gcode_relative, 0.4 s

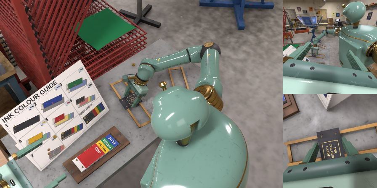R 438 -317 25, 25 40 -88, 85 -53 0, 70. L 387 228 439, -35 -93 -7, -90 36 -23, 110. Base. Camera 8 410 1201, 27 -53 -80, -89 -45 0

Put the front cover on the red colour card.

T1 G91 G1 X0.0 Y0.2 Z-0.5 A0.0 B0.0 C0.0 S59.3
